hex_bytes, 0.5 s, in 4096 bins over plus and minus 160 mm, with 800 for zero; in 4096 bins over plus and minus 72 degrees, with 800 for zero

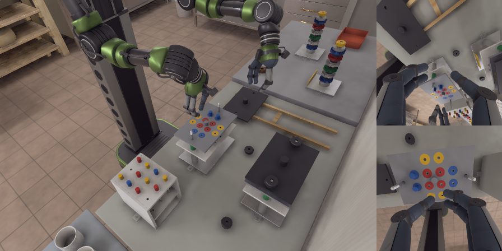R -16 575 610, -1 100 -3, -64 -3 -77, 16, tips 0 -17 145, 12 16 146, -12 16 147. L 204 546 692, -20 98 -10, 25 -4 -97, 43, tips 0 31 145, 12 -29 147, -12 -29 146. Base. Camera 800, -6 73 68, 100 9 0

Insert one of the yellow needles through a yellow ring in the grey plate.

766DA783C8147F798CDF88008008008008008008008008007FB802800800800800A7A800800800800800800800800800800800800
